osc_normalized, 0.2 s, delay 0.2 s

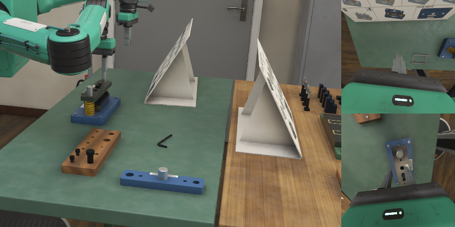R 405 -135 150, 0 1 -100, -99 17 0, 35. L 481 264 181, 0 0 -100, -30 -96 0, 0. Base. Camera 589 -1694 582, 4 94 -34, 100 -2 5

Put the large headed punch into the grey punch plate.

[0.022, -0.287, 0.003, 0.000, 0.000, 0.000, 0.37, 0.000, 0.000, 0.000, 0.000, 0.000, 0.000, 1.00, 0.000, 0.000, 0.000]
